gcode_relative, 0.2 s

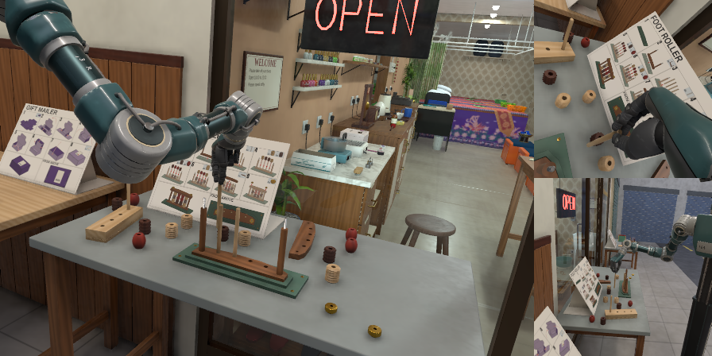R 195 -587 195, 2 -1 -100, 100 -1 2, 2, tips 15 36 124, 24 53 126, 6 53 125, -10 41 60, -21 41 54. Base. Camera -784 -303 504, 88 -38 -28, -37 -93 9

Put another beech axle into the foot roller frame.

G91 G1 X-50.8 Y-25.1 Z-5.1 A-0.1 B0.3 C-5.3 S0.0
